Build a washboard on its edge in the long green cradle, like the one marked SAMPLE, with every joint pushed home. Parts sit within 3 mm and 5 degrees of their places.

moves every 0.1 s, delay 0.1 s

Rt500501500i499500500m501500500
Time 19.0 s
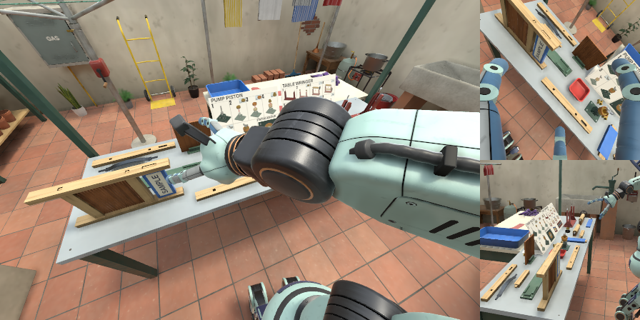C549 R479569311446564554570500571142t500418647i571541647m429541647e581513226 E491549

R500504503498501500500t500512500i490494500m510494500
R501511508495502499500
R501520515490504498500t500510499i491495499m509495499
R502528521486505498500t500507499i491495499m509495499
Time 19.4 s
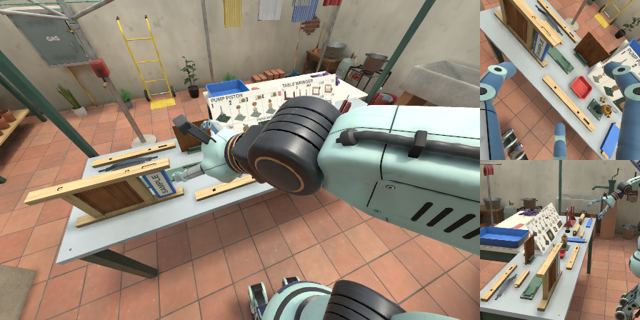C549 R479574314448569550573505568123t500430647i560535647m440535647e575511227 E491549

R503536527483505498500t500506500i490495500m510495500
R505543532480505498500t500506500i490494500m510494500
R506546534478505499500t500506500i489494500m511494500
R507547534478504501500t500507500i490494500m510494500
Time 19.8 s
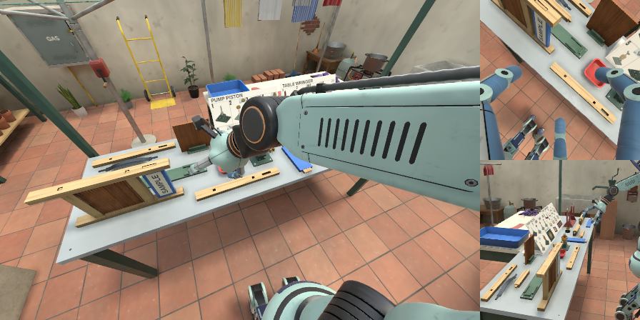C549 R481592326454583532578521559100t500438646i549528647m451528647e556507240 E491549

R509547534478502503500t500508500i490494500m510494500
R511547533480500505500t500508500i490494500m510494500
R513549532481500507500t500509500i490494500m510494500
R515550530482500508500t500509500i496497500m504497500
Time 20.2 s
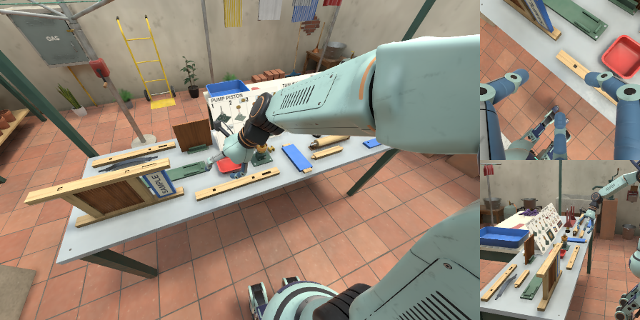C549 R485610338449586508577541549078t500447646i538522647m462522647e545509260 E491549

R516550529483499508500t500511500i496498500m504498500
R516551527484499509500t500504500i499499500m501499500
R517551525486500510500t500506499i489494497m511494497
R518552525487500510500t500505500i499500500m501500500
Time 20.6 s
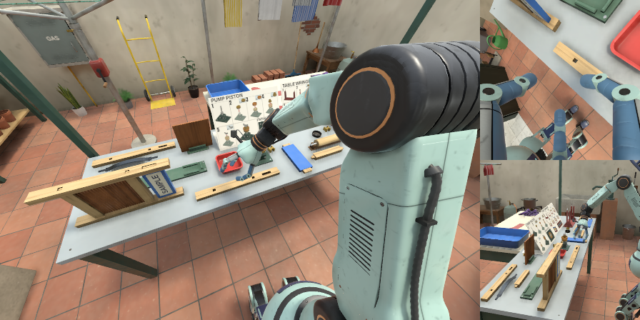C549 R491631350438578486570562536065t500456646i534519647m466519647e541522291 E491549

R517548522488500509500
R515543518490500509500t500505500i497498500m503498500
R512533513493500507500t500501500i502501500m498501500
R509524508495501505500i502501500m498501500
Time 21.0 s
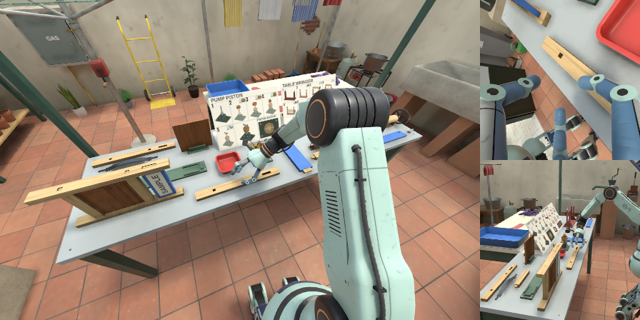C549 R498652359428564473559577524054t500463646i529517646m471517646e546548317 E491549

R505513504
R502505501
R500501500500500500500
R499500500
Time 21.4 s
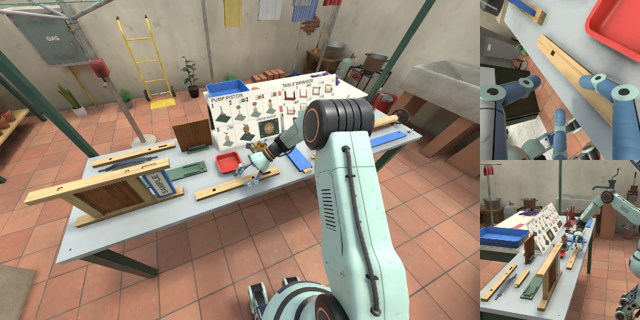C549 R500655360426562472558579522059t500462646i533519646m467519646e547552320 E491549

hold
R497504505
R494511511500499500500
R492516510499498500500
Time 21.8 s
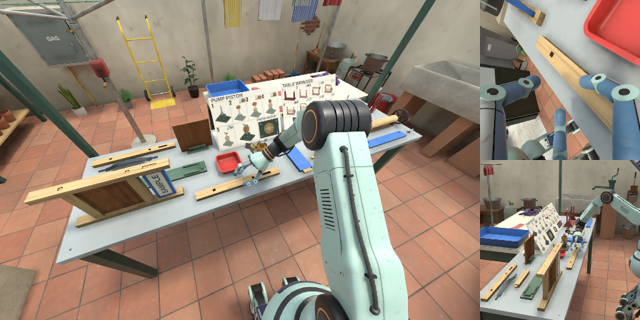C549 R498657362426562471557579522060t500462646i533519646m467519646e546555322 E491549

R492518505
R495518500
R497517499
R499515499
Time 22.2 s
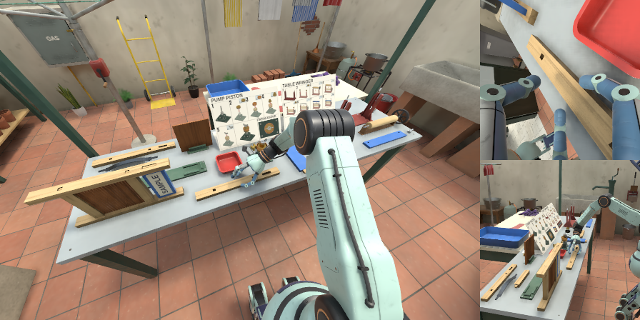C549 R496665363427561470557579522060t500462646i533519646m467519646e544561325 E491549

R500514499t500501500i499500500m501500500
R500510500t500504500i496498500m504498500
R500505500
Rt500504500i496498500m504498500
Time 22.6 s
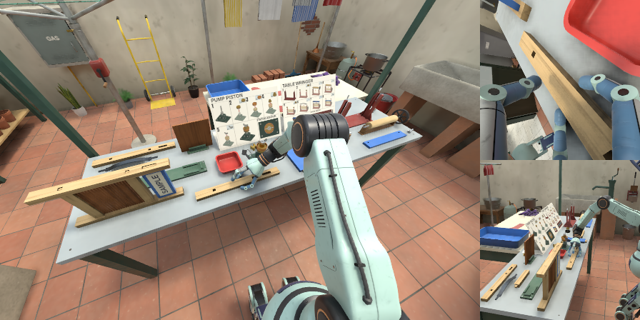C549 R496669363427561470557579522054t500465646i530518646m470518646e544564326 E491549

R500501500t500504500i497498500m503498500
Rt500504500i497498500m503498500
Rt500504500i497498500m503498500
Rt500504500i497498500m499500500
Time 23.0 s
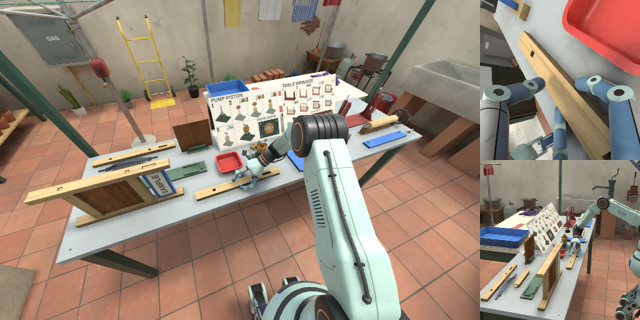C549 R496670363427561470557579522046t500470646i527516646m473516646e544565326 E491549

Rt500504500i499499500
Rt500504500i501500500
Rt500504500
Rt500504500
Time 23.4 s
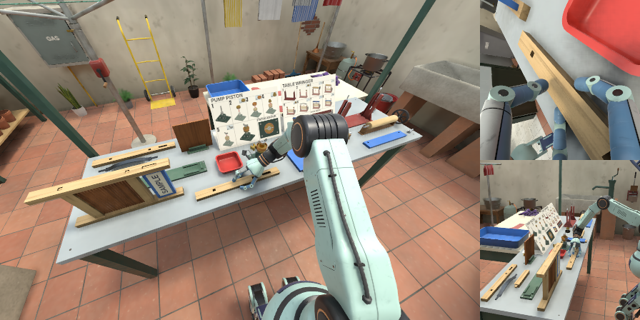C549 R496670363427561470557579522043t500475646i527515647m471516646e544565326 E491549

Rt500504500
Rt500504500
Rt500504500
Rt500504500
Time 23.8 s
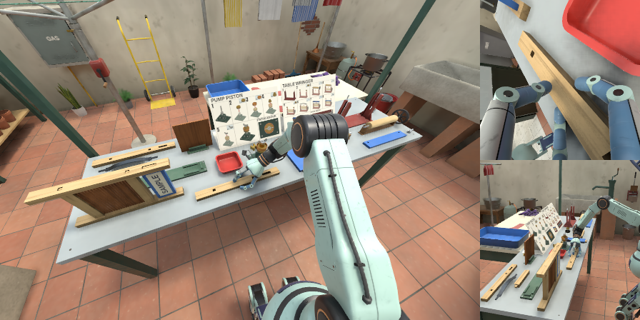C549 R496670363427561470557579522040t500480646i527516647m471516646e544565326 E491549

Rt500504500
Rt500504500
Rt500504500
Rt500504500
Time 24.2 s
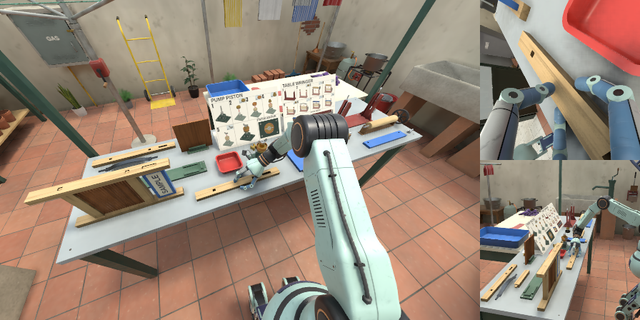C549 R496670363427561470557579522037t500484646i527516647m471516646e544565326 E491549

Rt500504500
Rt500504500
Rt500504500
Rt500504500
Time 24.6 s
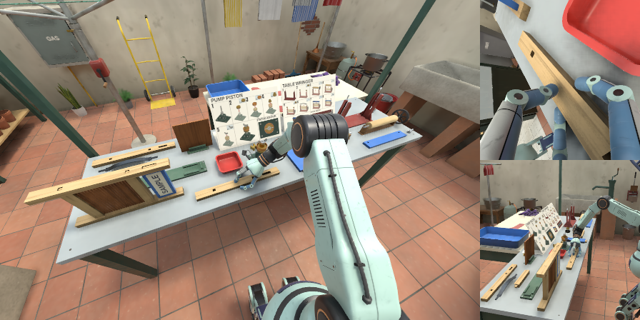C549 R496670363427561470557579522034t500490646i527516647m471516646e544565326 E491549

Rt500504500
Rt500504500
Rt500501500i498499500m502499500
Rt500503498i493496498m507496498
Rt500502500i496498500m504498500
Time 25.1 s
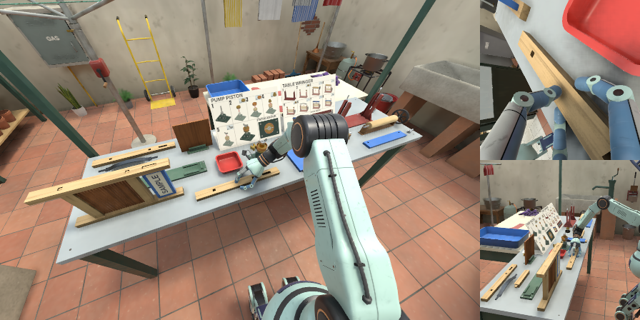C549 R496670363427561470557579522028t500495645i526514646m473515646e544565326 E491549

Rt500501500i498499500m501500500
Rt500503498i493497498m506497498
Rt500507495i488494495m512494495
Rt500508495i486493494m514493495
R500499500t500505497
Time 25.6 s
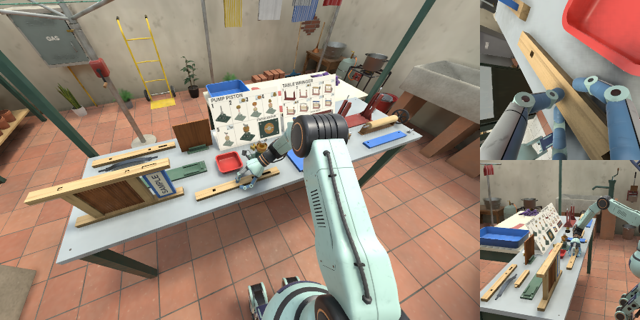C549 R496670363427561470557579522023t500500643i525513646m474514646e544565326 E491549

R500496500t500503499
R500491500
R501486500499500503500
R502480500497500507500
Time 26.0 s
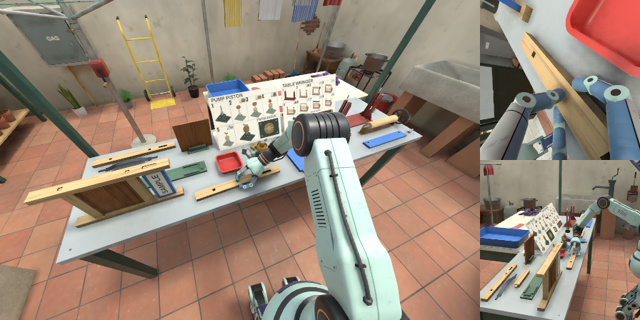C549 R496666363426560470556580522022t500500643i525513646m474514646e545563325 E491549

R502472499496500509500
R501464497496501508500i486495495
R499455491497503504500
R498448484498503501500i486496495m514495495
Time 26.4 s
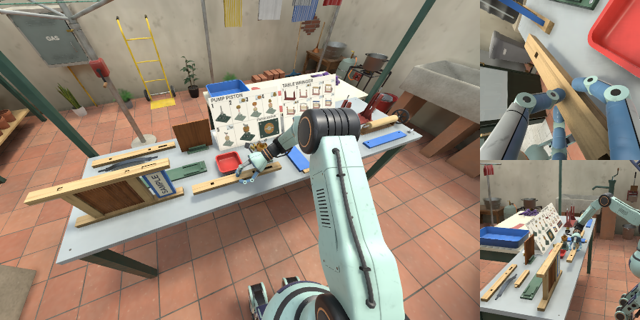C549 R496654362420551469548586517022t500500643i525513646m474513646e547559324 E491549

R497443480499504499500t500503498
R496441478499505498500
R497442476500504498500
R498441475500504498500m514496495
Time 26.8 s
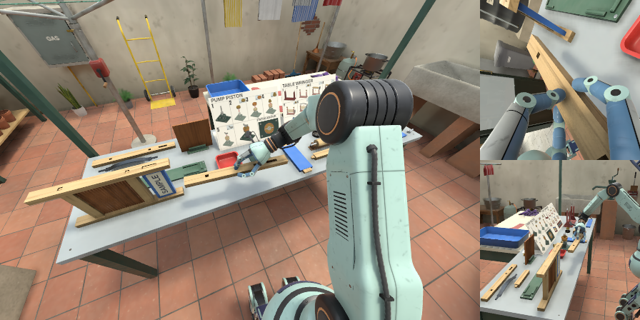C549 R494626352419553475551585512022t500500643i525513646m474513646e547533305 E491549

R498442475500505499500
R498444475501505500500
R499449476501505500500
R500456478501504500500
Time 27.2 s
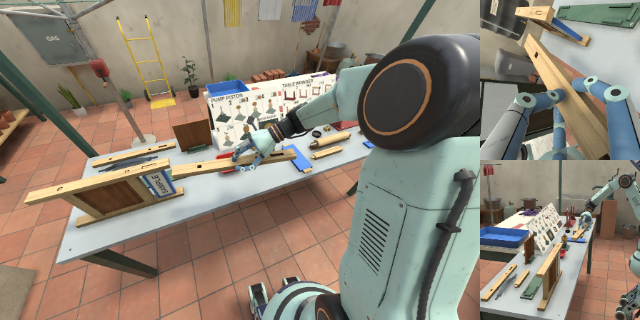C549 R494602342418554483553584509022t500500643i525513646m474514646e547517282 E491549

R500468484501503500500t500502499i486496495
R500480491501502500500
R500491496m515496495
hold
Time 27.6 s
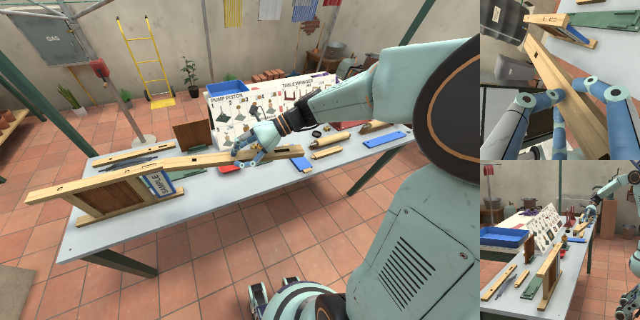C549 R494593337417555486554584509022t500500643i525513646m474514646e548512272 E491549

hold
hold
Ri485497495 B502502501
B505505502
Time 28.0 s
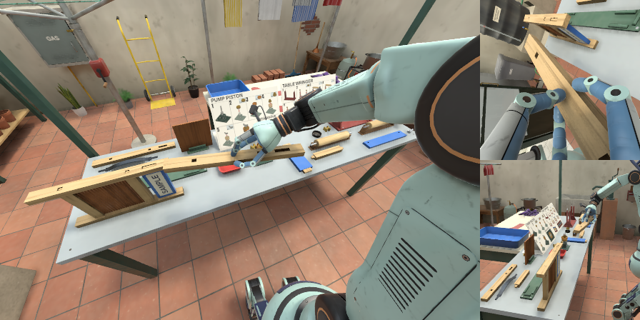C549 R494593337417554486554584509022t500500643i525513646m474514646e547513272 E491549

R499500501 B510510505
B515515507
B520520509
B524523511
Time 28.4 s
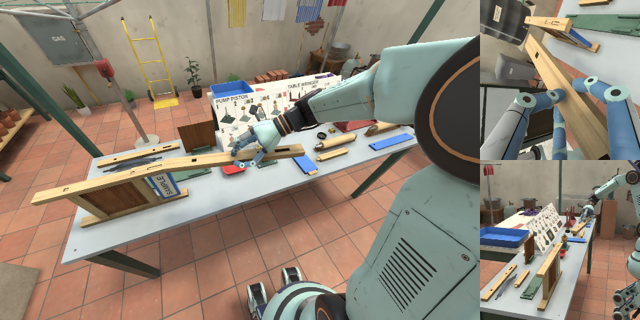C549 R494593337417554486554584509023t500500643i525513646m474514646e547513272 E491549

Rt500501499 B528527513
B531531515
B533533516
B535535516
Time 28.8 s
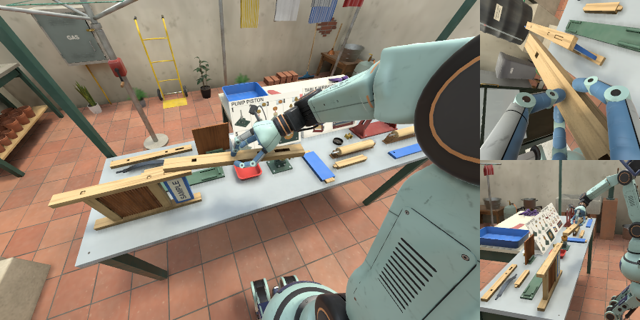C549 R494593337417554486554584509022t500500643i525513646m474514646e548512272 E491549

B536537517
Rt500501500 B538538518
B538538518
Rm516496494 B538537518
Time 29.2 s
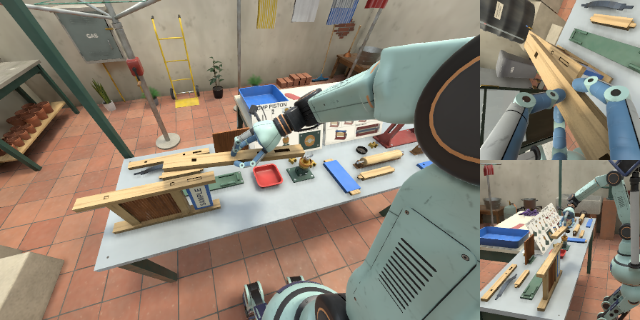C549 R494593337417554486554584509022t500500643i525513646m474514646e548512272 E491549

B536536517
B535535517
B533533516
Ri484496494 B530530514
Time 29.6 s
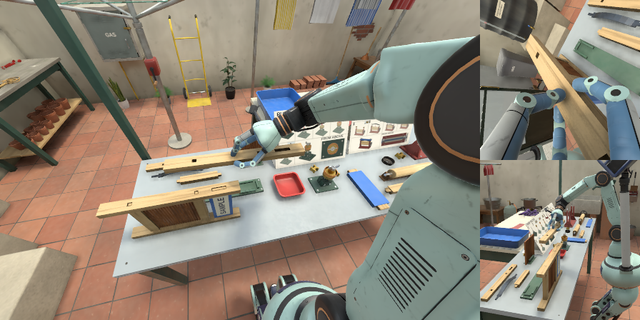C549 R494593337417555486554584509022t500500643i525513646m474514646e548512272 E491549

B527527512
R501499499 B523523511
B519519509
B514514507
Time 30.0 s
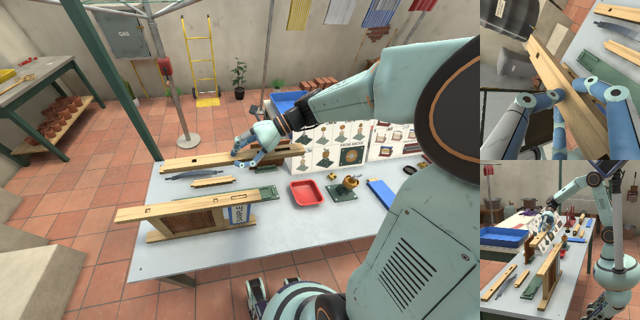C549 R494593337417555486554584509022t500500643i525513646m474514646e548512272 E491549

B510509505
B505505502
hold
hold
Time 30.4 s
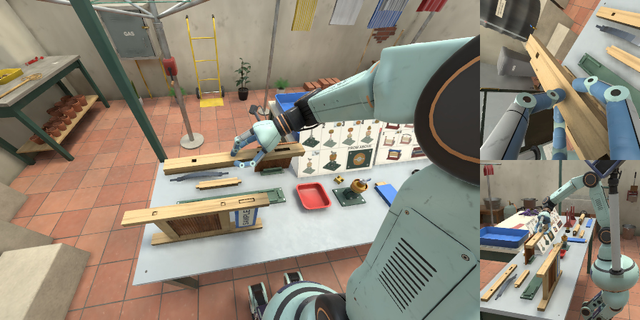C549 R494593337417554486554584509022t500500643i525513646m474514646e548512272 E491549

Ri484497494m516497494
hold
Rt501500500
Ri485497495
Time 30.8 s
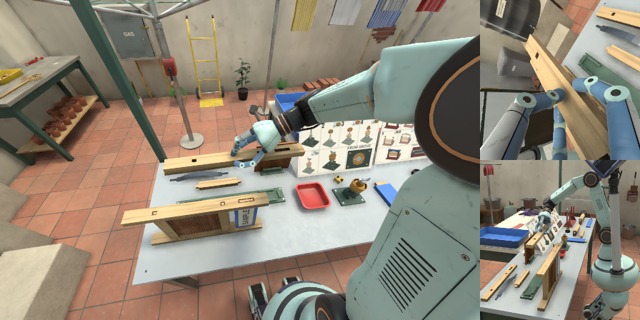C549 R494593337417554486554584509022t500500643i525514646m474514646e548512272 E491549

hold
hold
R500512501i484497494
R500525502
R500539503
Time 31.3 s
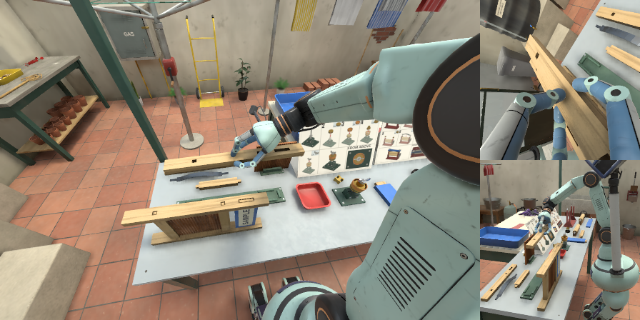C549 R494596337417554486554584509022t500500643i525514646m474514646e547514275 E491549

R501550504
R501558503499500500500
R502561502
R502561501
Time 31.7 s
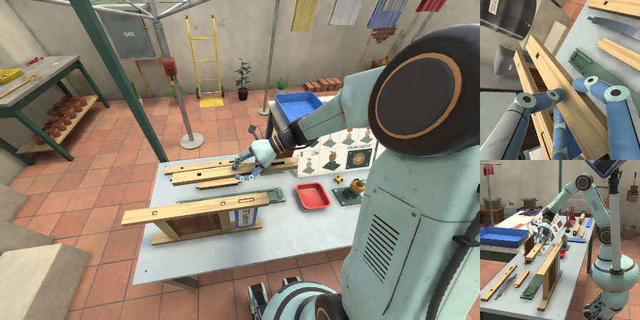C549 R494618338417554485553584508022t500500643i525514646m474514646e547522291 E491549

R502561500
R502556500
R503550499501501500500
R502536499t500499500
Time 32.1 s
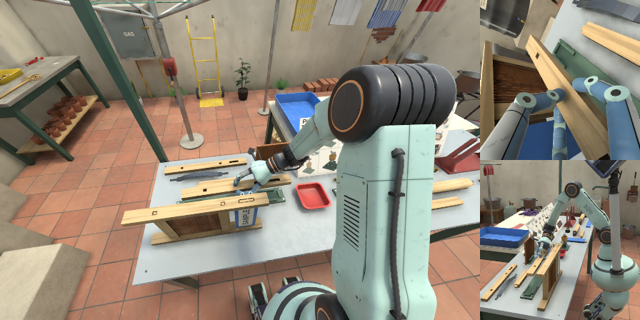C549 R495644338417554485553584508022t500500643i525514646m474514646e547535307 E491549

R502523499
R501510499
hold
hold
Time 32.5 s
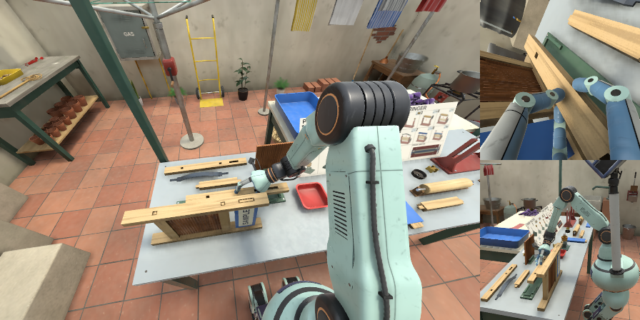C549 R495653338417554486553584508023t500499643i525514646m474514646e547540311 E491549

hold
R494505501501500498500t500505498i487493495m512494496
R488511501501500496500
R485513501501500495500i487494495
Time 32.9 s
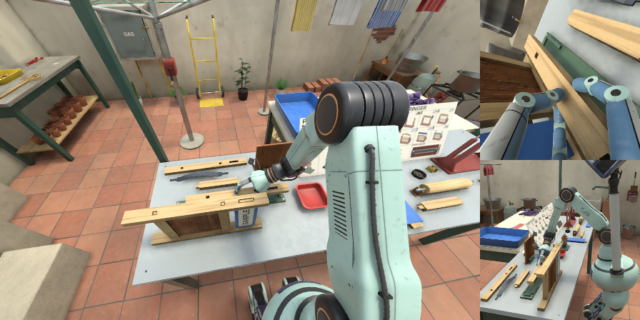C549 R493654338418556487555583509022t500500643i525513646m474514646e545540311 E491549

R486513501501501495500t500503498m513494495
R490511500500501497500
R495510500
R499509500500500499500i486495495
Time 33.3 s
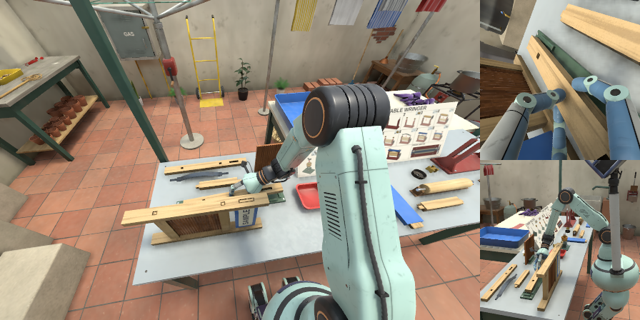C549 R489660338421560487559580509022t500500643i525512646m474513646e541543313 E491549

R500509500m513495495
R499508500i486496495
R498508500
R496504500m514495495
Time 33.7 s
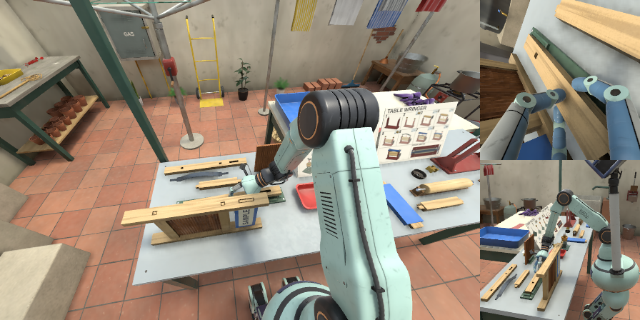C549 R488664338422561487560579509022t500500643i525513646m474513646e541545315 E491549

R494502499
R494501498500500501500
R495502499
R497503500500500502500
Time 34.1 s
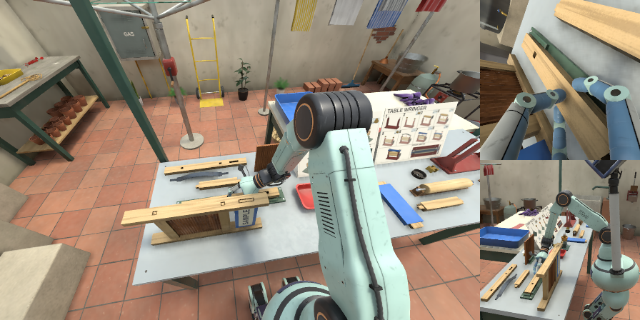C549 R486665338421560487560580509023t500501642i525514646m474514646e539546315 E491549

R498506499500500504500t500501499
R499507499500500504500
R499506500499500503500m514495495
R499504500
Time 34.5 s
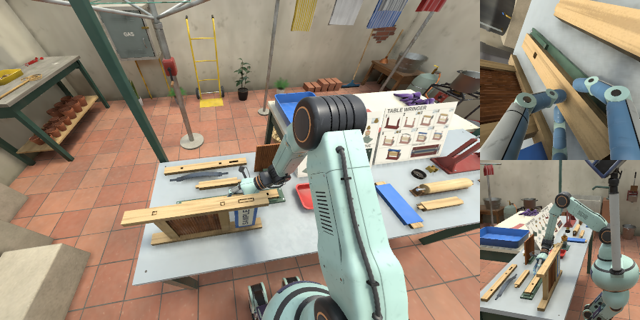C549 R486667338419557487556582509022t500500642i525513646m474513645e540550318 E491549

R498503499500500501500m514497496
Ri486496495
hold
Rt500502500i489497497m511498497
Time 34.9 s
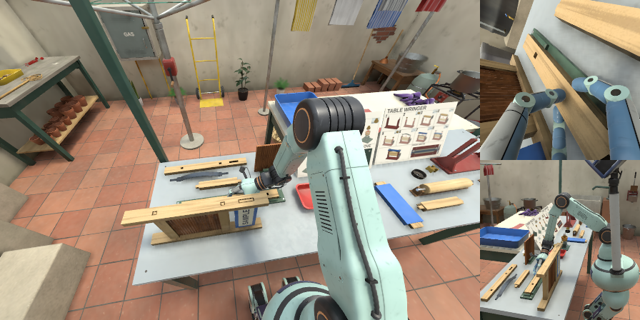C549 R486667338418556487555583509022t500500642i525513646m474513645e541550318 E491549

Rt500501500i496499499m504499499
R497501500t500499500i501501500m499501500
R497500500t500496500i503502500m497502500
R498500499t500494500i504502500m496503500
R499499500t500471502i515510500m485510500
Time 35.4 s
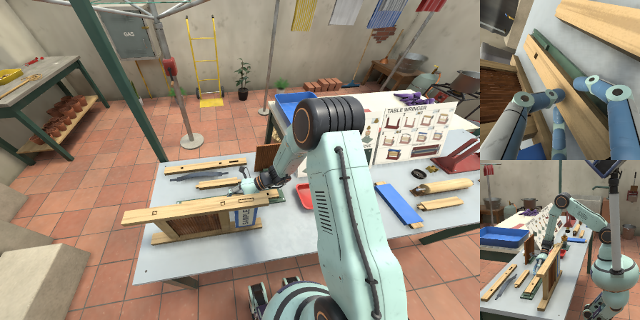C549 R486667338418556487555583509028t500497642i528514646m471515645e541550318 E491549

R501498500t500469503i512508501m488508501
R505496501t500475503i506505501m494505501
R509494501i497499500m502500500
R511493502i493496500m505498500
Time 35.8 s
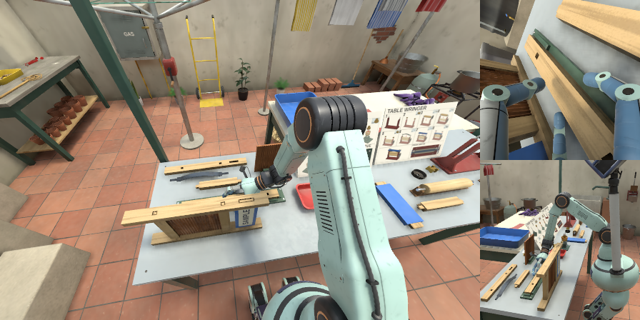C549 R488665338418556487555583509064t500466646i537521647m461522646e542548317 E491549

R513492502i493496500m507497500
R517489502m506497500
R520486503t500499500i498499500
R518488503
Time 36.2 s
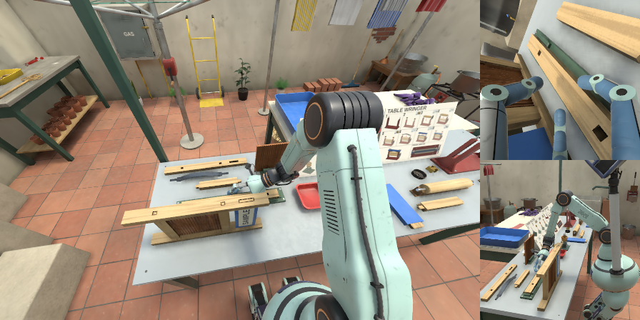C549 R495660339418556487555583509055t500465646i531517647m468519646e546545315 E491549

R513492502
R506495501m501499500
hold
R500500500
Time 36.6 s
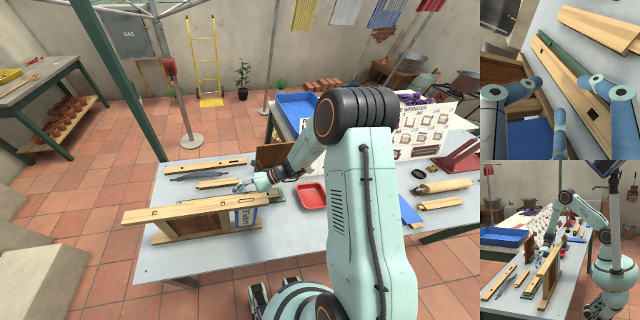C549 R498658340418556487555583509054t500465646i531517647m469518646e548543314 E491549

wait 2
R499497502503498500500
R498492504507496501500
R497489505512494502500
R496487507516492503500
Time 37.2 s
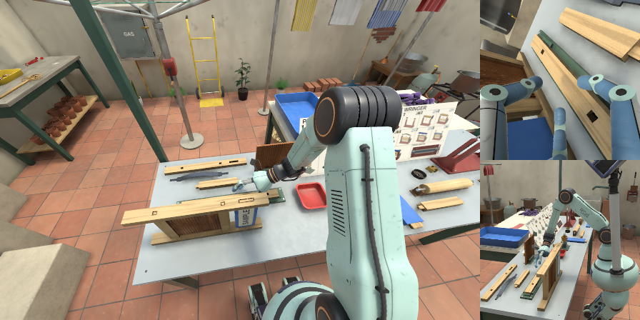C549 R498656341418556488553583517054t500465646i531517647m469518646e548541312 E491549

R495487509519489503500
R495488511522488503500
R495491512524488504500
R494494513524488504500
